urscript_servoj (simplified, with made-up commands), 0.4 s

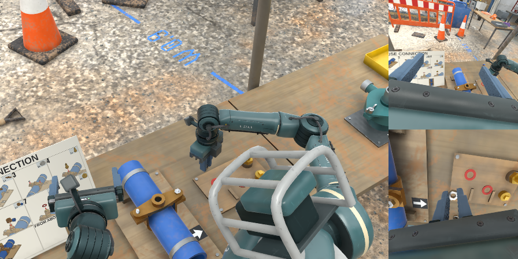R joints 89 32 -82 91 -91 97 38, 496 -133 148, 0 0 -100, 35 -94 1, 16. L joints 25 97 44 125 -73 72 30, 330 291 535, 90 -33 -29, -35 -94 -1, 110. Torso joints 344. Base. Camera -317 457 1327, 58 -39 -71, -54 -84 2
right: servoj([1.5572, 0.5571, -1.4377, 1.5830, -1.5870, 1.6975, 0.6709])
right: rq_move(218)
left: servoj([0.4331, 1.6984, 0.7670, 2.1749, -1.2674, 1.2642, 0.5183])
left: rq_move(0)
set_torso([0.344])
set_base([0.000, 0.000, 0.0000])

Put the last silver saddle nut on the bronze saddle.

right: servoj([1.6173, 0.2916, -1.4098, 1.4743, -1.5416, 1.7409, 0.6874])
right: rq_move(255)
set_base([0.000, 0.000, 0.0002])
